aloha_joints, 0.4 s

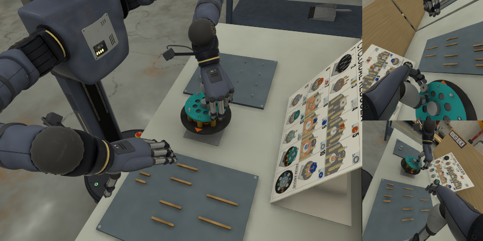R joints 112 65 -101 79 128 -79 -56, 538 -360 192, 0 0 -100, 34 94 0, 96, tips 15 -26 115, 21 119 115, 4 121 117, -12 121 113, -28 117 92. L joints 103 18 -100 92 79 -54 39, 563 -58 117, 0 1 -100, -75 66 0, 27, tips 15 -26 124, 24 -67 125, 6 -67 125, -10 -40 65, -22 -39 57. Torso joints 641. Base. Camera 830 -570 707, -41 55 -73, 85 51 -9
[1.793, 0.318, -1.740, 1.606, 1.387, -0.934, 0.680, 0.28, 0.015, -0.026, 0.124, 0.024, -0.067, 0.125, 0.006, -0.067, 0.125, -0.010, -0.040, 0.065, -0.022, -0.039, 0.057, 1.957, 1.137, -1.766, 1.380, 2.234, -1.386, -0.984, 1.00, 0.015, -0.026, 0.115, 0.021, 0.119, 0.115, 0.004, 0.121, 0.117, -0.012, 0.121, 0.113, -0.028, 0.117, 0.092, 0.641, 0.000, 0.000, 0.000]

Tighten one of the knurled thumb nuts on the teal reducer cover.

[1.827, 0.131, -1.756, 1.579, 1.175, -1.397, 1.587, 0.27, 0.015, -0.027, 0.124, 0.024, -0.067, 0.125, 0.006, -0.067, 0.125, -0.010, -0.040, 0.065, -0.022, -0.039, 0.059, 1.956, 1.138, -1.766, 1.380, 2.234, -1.386, -0.984, 1.00, 0.015, -0.026, 0.115, 0.021, 0.119, 0.115, 0.004, 0.120, 0.117, -0.012, 0.121, 0.113, -0.028, 0.117, 0.092, 0.641, 0.000, 0.000, 0.000]
